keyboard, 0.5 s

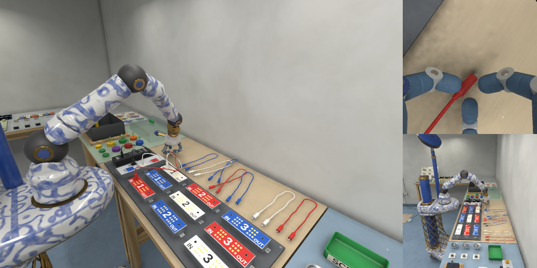R -169 513 1006, -17 90 41, 65 -21 73, 21, tips 0 -19 133, 16 9 133, -17 9 133. Base. Camera 538, 1 37 93, 100 -1 0

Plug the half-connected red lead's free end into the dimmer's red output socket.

> f4
